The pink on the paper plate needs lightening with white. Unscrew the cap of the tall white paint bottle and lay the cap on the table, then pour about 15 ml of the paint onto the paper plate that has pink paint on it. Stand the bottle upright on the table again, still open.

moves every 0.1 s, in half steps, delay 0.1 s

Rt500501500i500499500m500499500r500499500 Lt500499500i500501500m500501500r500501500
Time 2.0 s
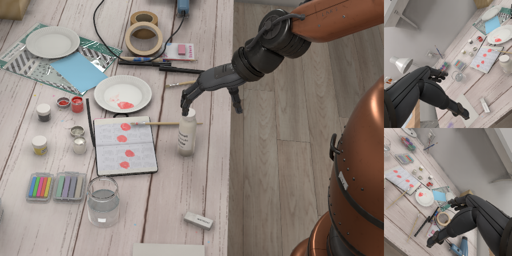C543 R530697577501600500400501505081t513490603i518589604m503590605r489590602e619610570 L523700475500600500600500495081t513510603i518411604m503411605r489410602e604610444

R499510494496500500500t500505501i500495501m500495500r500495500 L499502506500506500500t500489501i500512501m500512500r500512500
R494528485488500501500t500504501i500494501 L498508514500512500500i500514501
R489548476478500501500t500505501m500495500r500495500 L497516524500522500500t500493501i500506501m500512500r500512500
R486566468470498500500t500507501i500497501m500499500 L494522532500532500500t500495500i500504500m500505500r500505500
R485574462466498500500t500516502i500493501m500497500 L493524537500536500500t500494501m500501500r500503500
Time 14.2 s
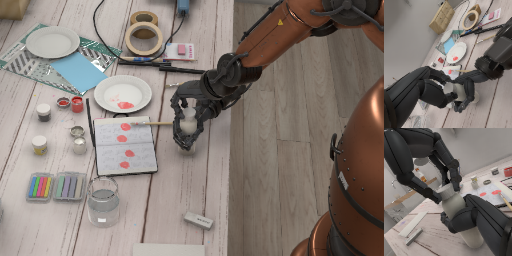C543 R515759510504518402400499495000t513536600i518542602m505537600r490538599e596721593 L515745519501600501594500467019t522472602i518439606m501441604r489452600e583639494

L500504500498438502500t503471484i499528489m502513495r500495502
L502502500498476500500t496474486i499529488m502510496
Lt492475488r501500500
hold
Lt494480492i500521493m501506498
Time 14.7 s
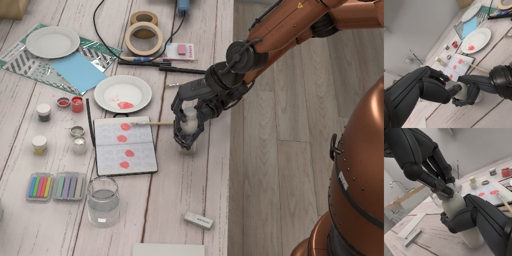C543 R515759510503518402400499497000t513536600i518542602m505537600r490538599e597721594 L515745519499600501600501494015t529470602i516440605m502445604r490448601e591643507

L502502502t497492498i501507499m501502500r500499500
L502504502498506498500t501500499i501499500m500499500r499497501
L500504502498542498500t501502499i501497500m500497500r499495501
L498504502500580498500t501503499i500496500m500495500r499494501
L498502502502582498500t493517502i500489500m500487501r500489500
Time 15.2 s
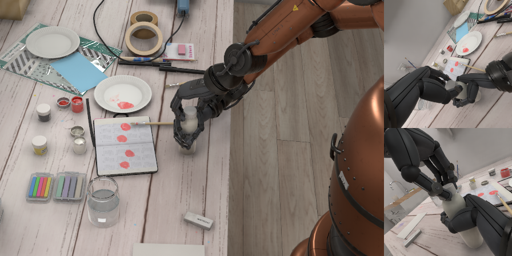C543 R515759511502518402400499497000t513536600i518542602m505537600r490538599e597722593 L515745520500600499596499473020t530472601i517437605m501443604r489445602e587641502

L498498502502568500500t488516503m502485501r500489500
L500496502502558500500t488513503i500496500m502490501r501491500
L498496500502556500500t490505501i500503500m502499500
L495496495502556500500t494502500m501503500e450572353
L495496495502556500500t496501500r500499500
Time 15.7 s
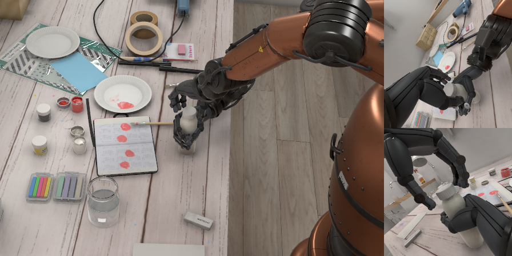C543 R515759511503518402400499497000t513536600i518542602m505537600r490538599e597721593 L515746520500600499563499422046t516488605i517430605m503430605r490433602e568644464

L498498498502556500500m500502500
L496498498500560500500
L498498498500576500500t499500500
L498500498502590500500
L498500498502592498500
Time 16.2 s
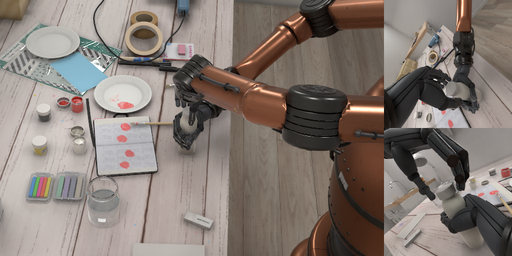C543 R515759511503518402400499497000t513536600i518542602m505537600r490538599e597721594 L514745519499600500495500400045t513489605i517432605m503432605r490432602e560677442

L500502500500590500500
L500502502500576500500
L502502500498542500500
Rt499521490r501496498 L502500500
hold
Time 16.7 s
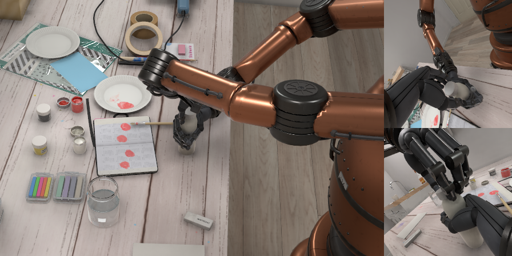C543 R515759511503518402400499497000t513536600i518542602m505537600r490538599e597721594 L514745519500600500445500416045t513489605i517432605m503432605r490432602e559685459

hold
L500500504500500500500t500495500i500505500m500505500r500505500
L499500508
Lt500495500i500505500m500505500r500505500
L498500502500496500500t500496500i500505500m500505500r500505500
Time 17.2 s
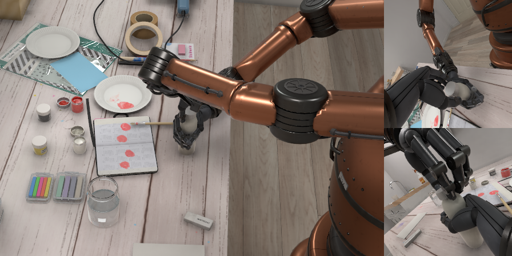C543 R515760511503518402400499497000t513535601i518542602m505537600r491537599e597721594 L514745520500600500445500416037t513486605i517436606m503436605r490436602e559685460

L498500500500474500500t500496500i500506500m500505500r500505500
L500498500500448500500t500496500i500506500m500505500r500505500
L500498500500424500500t500496500i500506500m500505500r500505500
L502498500500408500500t500498500i500501500m500505500r500505500
L502498500500406500500t500500499m500505500r500505500
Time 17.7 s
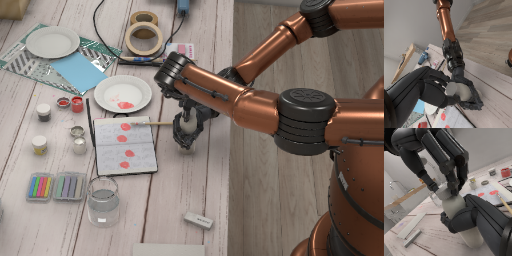C543 R515759511503518402400499497000t513535601i518542602m505537600r491537599e597721594 L514745520500600499487499401027t512482605i518442606m503443605r490444602e559680447

L504502502502412500500t501495499i500505499m500500499r500505500
L503502504502422498500t502488498i500509498m500502499
L504502502500436498500t503482496i500511497m500503498
L504502502500444498500t504481495i499511497m501505498
L503504504500446498500i499511497m501507498r500501500
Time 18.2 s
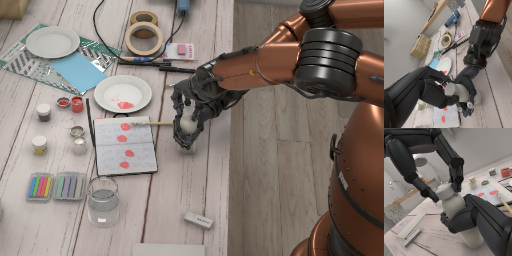C543 R515760511503518402400499497000t513535601i518542602m505537600r491537599e597721594 L515745520500600500557500418024t510480604i518444606m503443605r490449602e564652452

L503504504498442500500t505483496
Rr500498499 L504502502498438500500
L501504504498436500500t506484496
L502506502496426500500
L502506502496410500500
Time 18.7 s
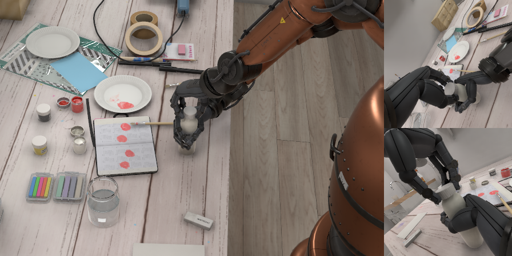C543 R515759511503518402400499497000t513535601i518542602m505537600r491538599e597722594 L514745520500600501593500463024t511479604i518443606m503442605r490450602e579639488

L503506504496400500500e597560645
L503504504496398500500
L501506504498398500500
L501506506498398500500
L501506506498398498500
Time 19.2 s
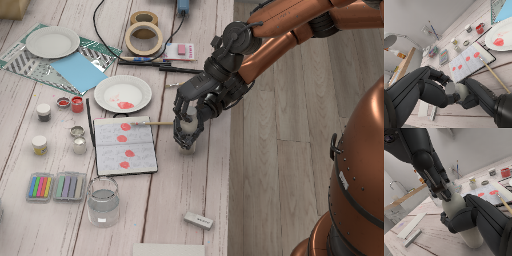C543 R515759511503518402400499497000t513535601i518542602m505537600r490538599e597721593 L514744520499600501585500553023t514479604i518443606m504444605r490450602e599654520

L501506506498398498500
L501504504498408498500
L503504504498426498500
L503506504500452498500
L503506504500480498500t501484496i499513497
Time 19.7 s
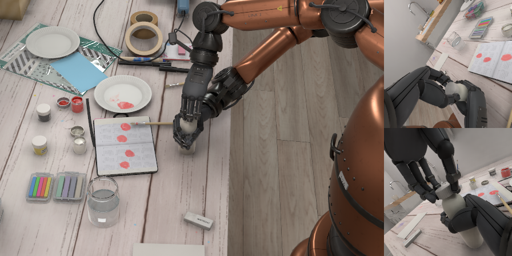C543 R515759511503518402400500497000t513535601i518542602m505537600r490538599e597721593 L514744521499600500519500598024t513479604i518443606m503444605r490450602e589675518

hold
hold
Li499511497m500506498
L503504508t501492498i500505498m500503499
L503506510500508496500t500501500i500499500m500499500
L503506508500534498500t500503500i500498500m500498500r500497500
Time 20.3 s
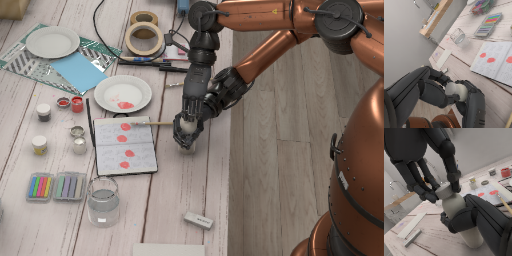C543 R515759511503518402400499497000t513535601i518542602m505537600r490538599e597721593 L514744521499600500514500599024t513480604i518443606m503443605r490450602e586677516

L503504504500562498500t500505500i500496500m500496500r500495500
L506504503500580498500t500511500i500489499m501489500r500486500
L504504502500590498500t500508500m501489500
L504502502500596500500t500505500i500494500m500493500r500489500
L504500502500598500500t500501500i500499500m500499500r500493500
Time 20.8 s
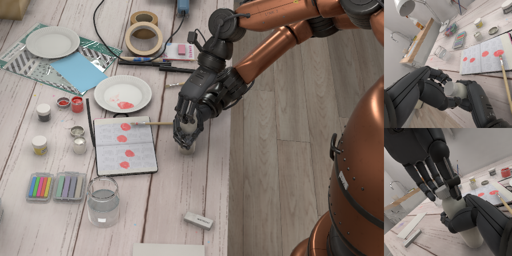C543 R515759511503518402400499497000t513535601i518542602m505537600r490538599e597721593 L514745521501600500572500569045t512489604i518431605m504432605r490437602e600660522

L504500502500598500500i500501500
L502500500502600500500
L500500500502598500500t500499500i500501500
L500500502502598500500
L500498502502590500500
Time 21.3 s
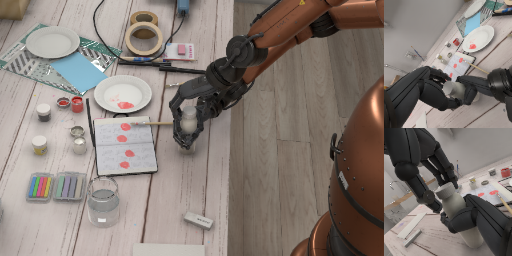C543 R515759511503518402400499497000t513535601i518542602m505537600r490538599e597721593 L515745521501600499600499492045t512490604i518432605m504432605r490432602e591643507

L496496500504576500500
L496496500502564500500
L496498500502558500500
L496498498502556500500
L491496493500554500500e451582355
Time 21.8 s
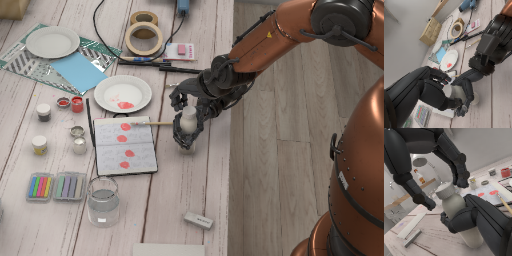C543 R515759511503518402400499497000t513535601i518542602m505537600r490538599e597721593 L516745522500600499570500429044t512489604i518432605m504432605r490432602e570642470

L491496493500554500500e464598383
L495498495502540498500e479578427
L497500496502518498500
hold
hold
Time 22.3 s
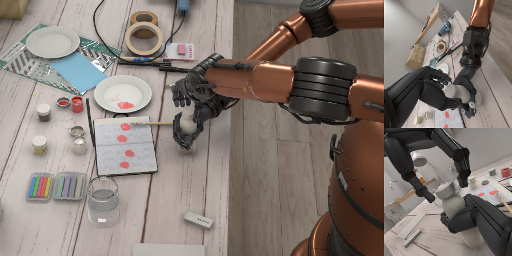C543 R515759511503518402400499497000t513535601i518542602m505537600r490538599e597721594 L515745521500600500537500407044t512489604i518432605m504432605r490432602e562660445

hold
hold
L497500494t500495500i500505500m500505500r500505500
L495500491
L497500494t500495500i500505500m500505500r500505500
L500500498500498500500t500496500i500506500m500505500r500505500
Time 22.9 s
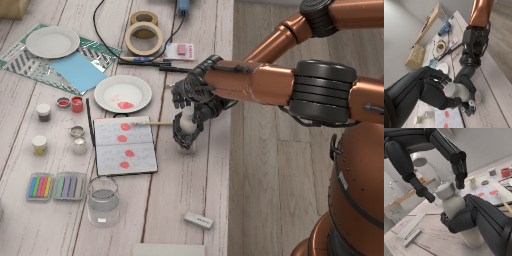C543 R515759511503518402400499497000t513535601i518542602m505537600r490538599e597721594 L514745520500600500537500407036t512485604i518437606m504436605r490436602e562661444

L500502500500480500500t500496500i500506500m500505500r500505500
L502502502498460500500t500496500i500501500m500506500r500505500
L504502502498448498500t500496500m500506500r500505500
L502504500500446498500t500496500m500500499r500505500
L500504498500442500500t500496500m500500499r500505500
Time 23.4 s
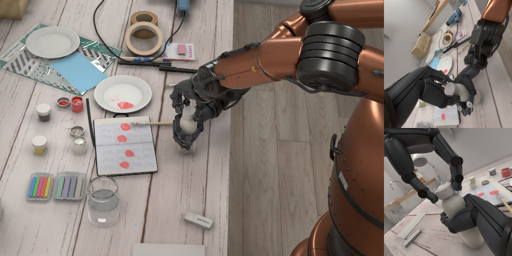C543 R515759511503518402400499497000t513535601i518542602m505537600r490538599e597721593 L515745520501600500564500423028t512480605i518439606m504441606r490443602e568644463

L500502498498434500500t501495499i500505499m500504499
L498500500498426500500t501490497i500509498m500508498
L498502498498422500500t502485495i499512497m500510497
L498502498496418500500
L498502498496416500500t501485496m500509498
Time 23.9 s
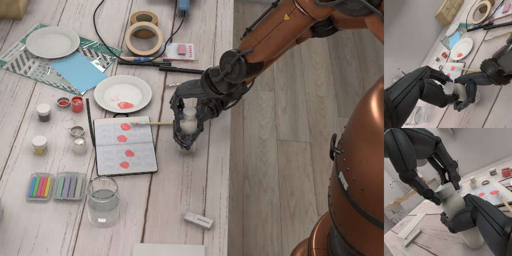C543 R515759510503518402400499497000t513535601i518542602m505537600r490538599e597721593 L514745520501600501596500471024t513478604i518442605m504441605r490447602e584639496

L500500498498416502500e574560604
L500500498498416502500t500487496i500508498m500507498
L498502498498416500500t500485496i500509498m500508498
L498502498498416498500
L498502498498416500500t499489497i499506499m500506498
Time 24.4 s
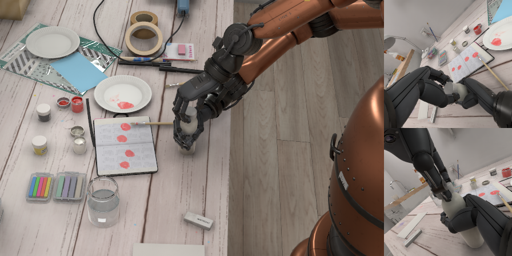C543 R515759510503518402400499497000t513535601i518542602m505537600r490538599e597721593 L514744520500600501588500548024t514478604i518442605m503441606r490447602e600656521

L499502496498414500500t499488497i499507499
L500500496498416498500t499486496m501507498
L500500496500428498500t499484495i500509498
L500500496500442500500
L500498498500466500500
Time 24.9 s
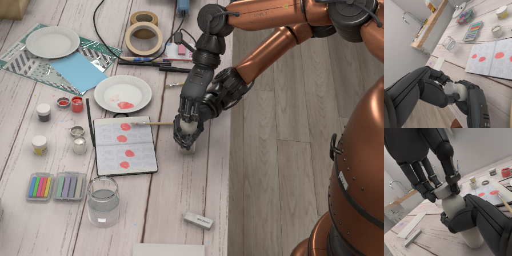C543 R515759510503518402400499497000t513535601i518542602m505537600r490538599e597721593 L514744520500600500529500596024t514478604i518442605m503442606r490447602e591674519

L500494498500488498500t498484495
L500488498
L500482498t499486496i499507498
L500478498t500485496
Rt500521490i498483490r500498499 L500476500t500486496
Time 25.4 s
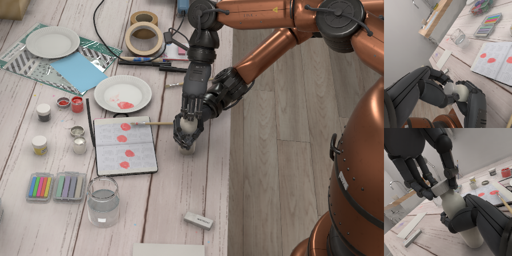C543 R515760511503518402400499497000t513535601i518542602m505537600r490538599e597721593 L514742520500600500514500599023t512478604i518443605m504441606r490447602e587676516

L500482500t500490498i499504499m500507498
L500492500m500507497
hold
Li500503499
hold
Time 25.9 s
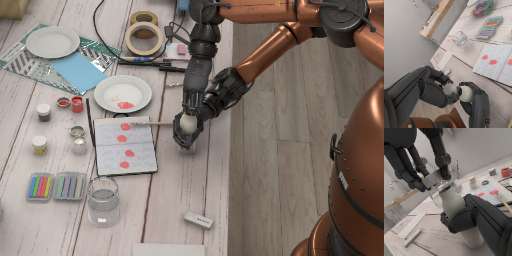C543 R515759511503518402400499497000t513535601i518541602m505537600r490538599e597721593 L514739520500600500515500599023t512479604i517444605m503441606r490447602e587673516

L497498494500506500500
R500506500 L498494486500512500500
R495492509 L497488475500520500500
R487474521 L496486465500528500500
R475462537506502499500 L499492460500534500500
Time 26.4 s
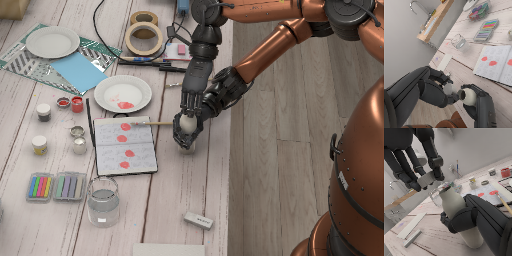C543 R514759512503518402400500497000t513535601i518541602m505537600r490538599e597721594 L513737517500600500523500597023t512479604i518444605m503441606r490447602e591669518

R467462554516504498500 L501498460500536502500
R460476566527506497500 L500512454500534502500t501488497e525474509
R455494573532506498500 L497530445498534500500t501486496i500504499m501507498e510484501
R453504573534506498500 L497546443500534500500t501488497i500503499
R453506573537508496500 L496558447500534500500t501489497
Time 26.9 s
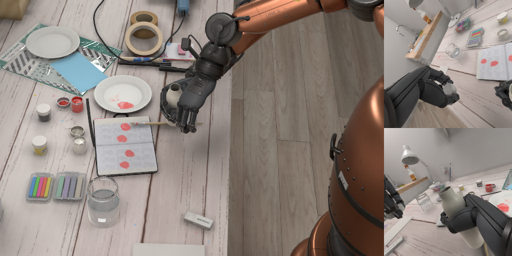C543 R505753527499535406400502501000t513535601i518541602m505537600r490538599e592704599 L513739504500600500553500585023t512478604i518444605m503441606r490447602e597660520

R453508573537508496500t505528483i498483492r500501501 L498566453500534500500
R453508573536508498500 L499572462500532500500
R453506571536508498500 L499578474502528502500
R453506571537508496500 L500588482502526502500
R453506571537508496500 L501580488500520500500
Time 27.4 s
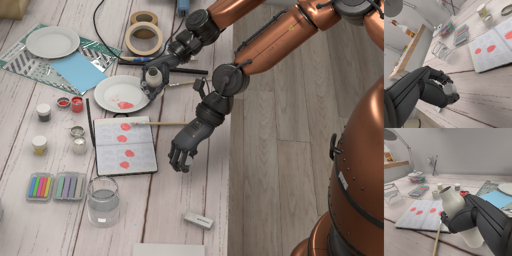C543 R490757550494567426401502510000t514537600i518543604m505537600r490540600e581686591 L512761492500600500578500562023t513478604i518444605m504441606r490447602e589665516

R453506571537508496500 L500562496500516500500t500489497
R455508569535508496500 L500542500500510500500i499503500
R455508567534508498500 L500528500500506500500
R463506556530506500500 L500514500t500490497m500506498
R471506541522504499500 L502514500t500487497i500504499m500506499
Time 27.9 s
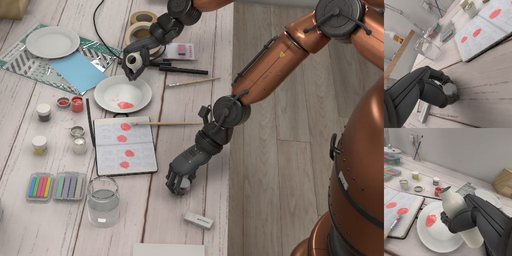C543 R478760568492586450401501517000t514537600i518543604m505537600r490540600e574685581 L512773491500600499585501553023t513479604i518444605m504442605r490447602e586672515

R481504522512502498500 Lt500486496i500505499m500507498
R493502507 L504514500t502484496i500507498
R498502502502502500500
hold
hold
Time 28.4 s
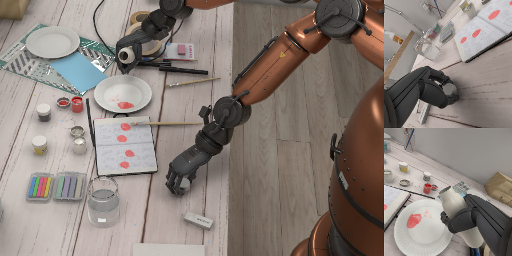C543 R474761574492591459402500519000t514537600i518543604m505537600r490540600e571690575 L512773491500600500585501553023t512478604i518445605m503442605r490447602e586672515

hold
L502514500500500500500
hold
hold
hold
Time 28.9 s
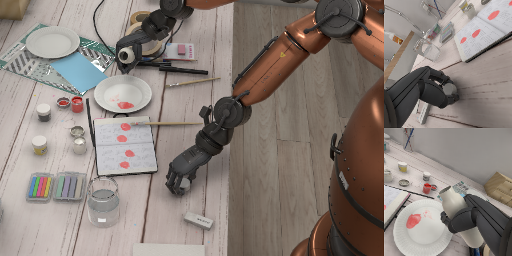C543 R474761574492591460402500520000t514537600i518543604m505537600r490540600e571690575 L512773491499600500585501552022t512478604i518445605m503442605r490447602e586671514

hold
hold
R500500500502500498500 Lt502488497i500505499m500505499
R500502502506500499500 Lt500496500i500502500m500502500
R500504502508500499500 Lt500501500i500499500m500499500r500499500
